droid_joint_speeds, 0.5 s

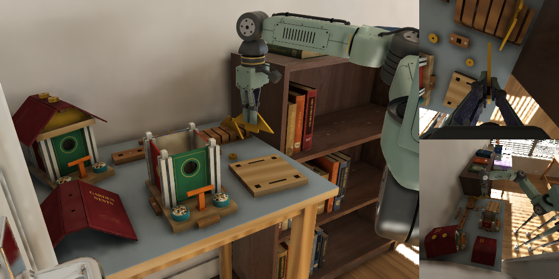R joints 56 105 -84 84 104 -97 12, 776 -124 118, 1 -1 -100, 31 -95 1, 5. Torso joints 594. Base. Camera 77 354 432, 82 -40 -41, -45 -89 -4

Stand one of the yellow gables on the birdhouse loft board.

[0.22, -0.14, 0.12, 0.56, -0.06, 0.00, -1.16, 1.00, 0.000, 0.000, 0.000, 0.000]
